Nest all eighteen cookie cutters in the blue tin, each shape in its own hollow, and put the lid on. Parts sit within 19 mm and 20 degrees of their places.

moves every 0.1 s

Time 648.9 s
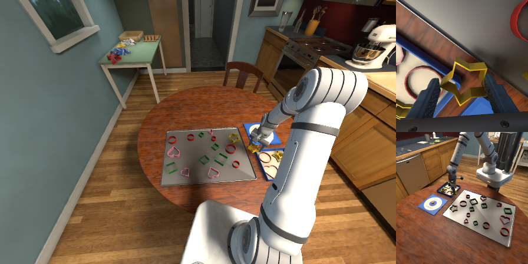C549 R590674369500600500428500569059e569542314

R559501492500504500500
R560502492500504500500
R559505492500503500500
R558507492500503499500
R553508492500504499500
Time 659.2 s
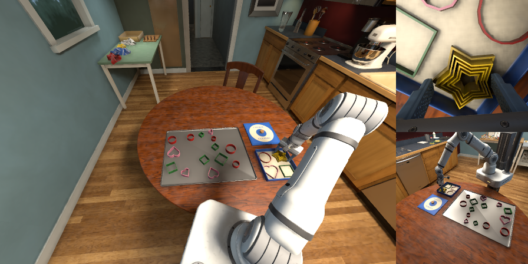C549 R633688363500600500435500576079e597558315

R500500500
hold
hold
R500494500
R499487500
R497478500
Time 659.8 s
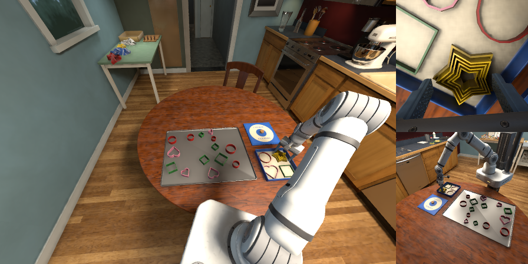C549 R633685364500600500435500576079e596557315

R493474502500499500496
R484479506
R473487510500499500500
R460495514500498500496
R452498517
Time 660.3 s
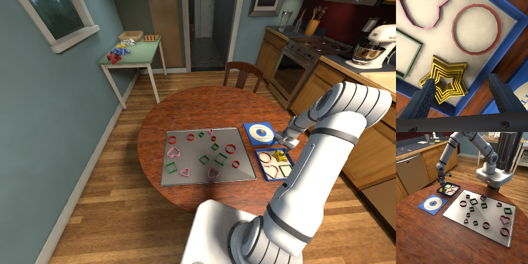C549 R620678368500600500434500575071e588550314

R446500519500498500496
R445500520
R445500519500498500496
R446500519
R446500519500498501496
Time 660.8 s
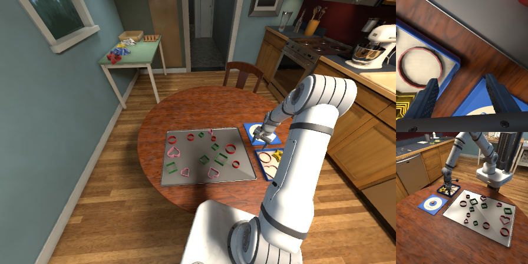C549 R593678377500600500432500573059e573548319

R445500520
R445500519500498500496
R445500519
R446500519501498500496
R446499520
